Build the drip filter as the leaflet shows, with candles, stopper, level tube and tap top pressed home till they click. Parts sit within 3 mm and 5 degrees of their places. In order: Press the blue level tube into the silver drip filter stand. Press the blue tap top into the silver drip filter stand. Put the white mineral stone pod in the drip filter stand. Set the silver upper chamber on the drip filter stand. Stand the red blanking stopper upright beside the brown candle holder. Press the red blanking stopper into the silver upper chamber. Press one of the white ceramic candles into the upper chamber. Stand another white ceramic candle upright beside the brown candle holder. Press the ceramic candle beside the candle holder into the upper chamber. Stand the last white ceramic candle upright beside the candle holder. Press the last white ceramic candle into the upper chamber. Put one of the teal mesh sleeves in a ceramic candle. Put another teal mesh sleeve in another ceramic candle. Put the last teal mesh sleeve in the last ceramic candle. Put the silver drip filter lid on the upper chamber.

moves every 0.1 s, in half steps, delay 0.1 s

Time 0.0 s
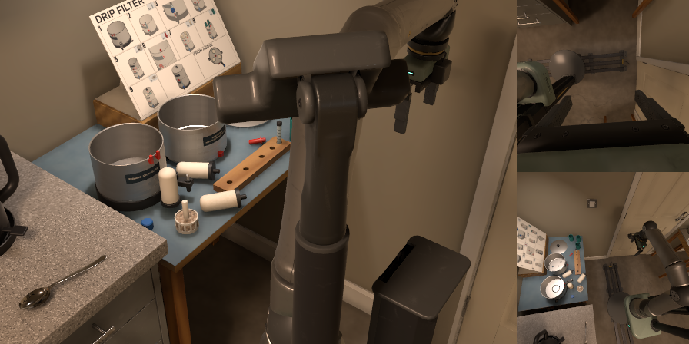C538 R572660500500600500560500580110e523600424

hold
R500496500
R500484500e500484500
R500468500e500466500
R500456500e500458500
R500448500e500460500
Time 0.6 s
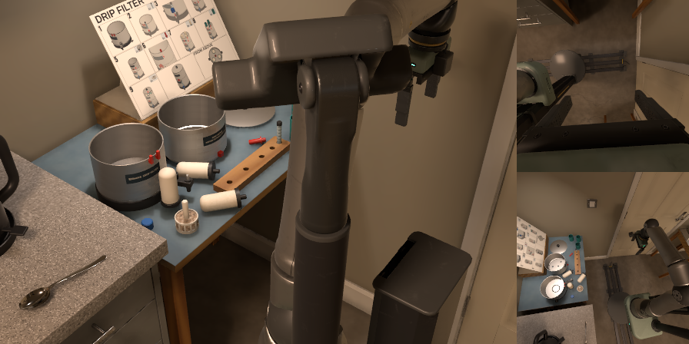C538 R572653500500600500560500580110e523594423

R500454500e500460500
R500460500e500460500
R500460500e500460500
R500462500e500460500
R500462500e500460500
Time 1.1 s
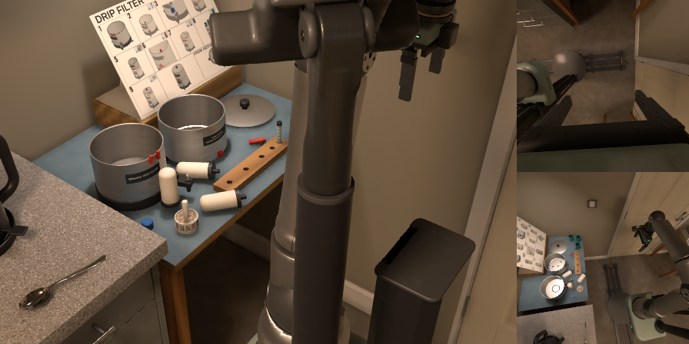C538 R572641500500600500560500580110e523583423

R500464500e500460500
R500474500e500460500
R500488500e500476500
hold
hold
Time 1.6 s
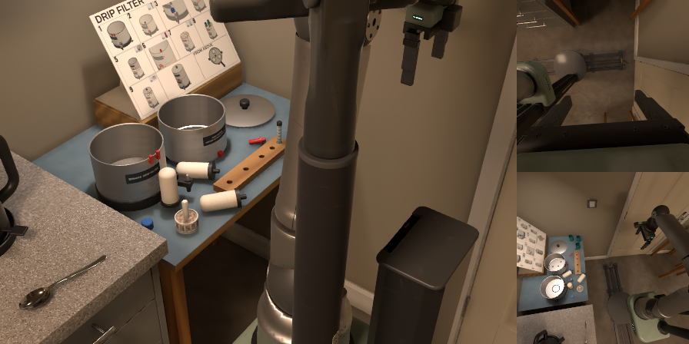C538 R572636500500600500560500580110e523575424

hold
hold
R474514509501500502460
R443534518503500503460
R416548528503500503460
R403554532503500503467
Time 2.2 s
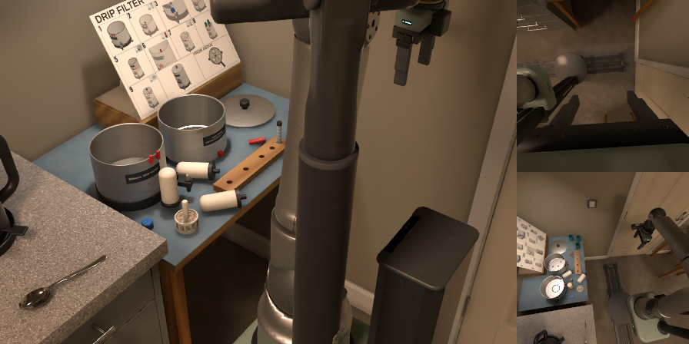C538 R566639502499600501560500580070e522575422

R398560534504500505500
R395560533504500505500
R397560532504500505500
R396560535504500505500
R398560534504500505500
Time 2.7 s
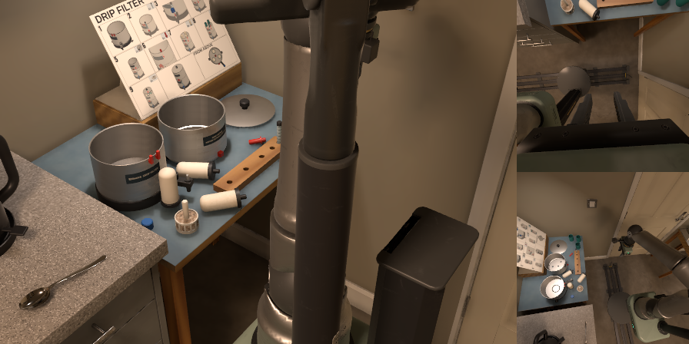C538 R538656511495600504560500580037e519575423

R398560534505500507500
R396560535505500507500
R396560535504500505500
R398560534504500505500
R398560534504500505500
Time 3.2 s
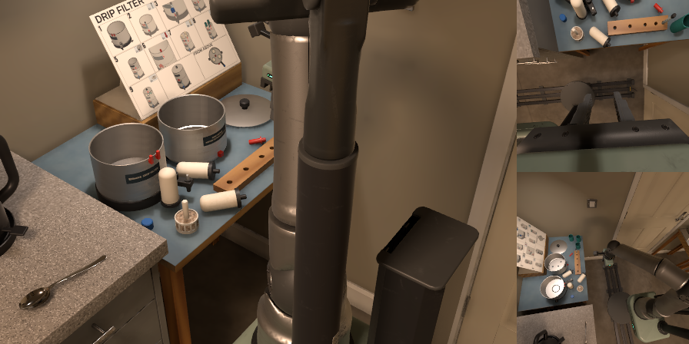C538 R509673521490599507560500580037e515577434

R396558535504500505500
R396558535505500507500
R399558534505500507500
R406556534504500505500
R423546528503498503500
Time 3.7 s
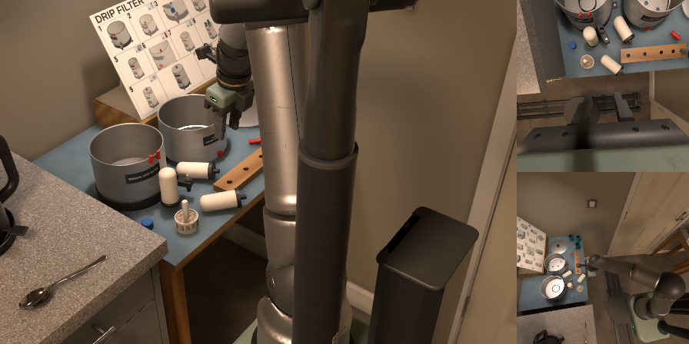C538 R480690530485598511561501580037e505584449

R447530519503500503500
R476514509
R492504503
hold
hold
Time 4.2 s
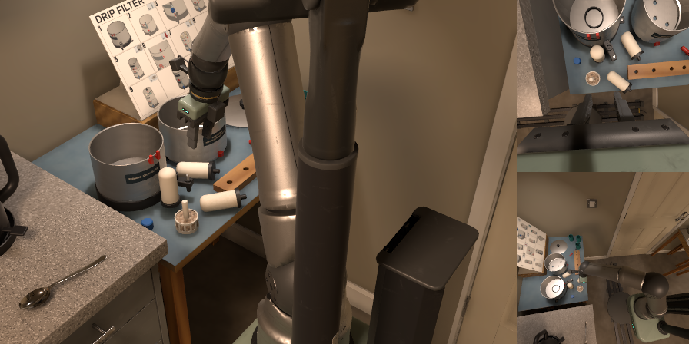C538 R467697534483598512561500580037e500588456

hold
B500494500
B500485500
B500474500
B500464501
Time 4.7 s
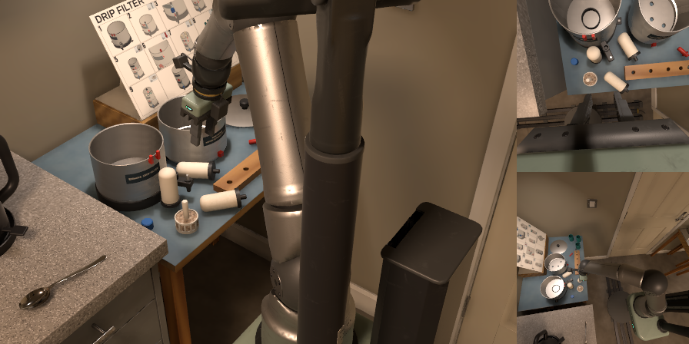C538 R470697538483598512561500580037e502588458

B500455501
B500448501
B500442501
B500438501
B500436501
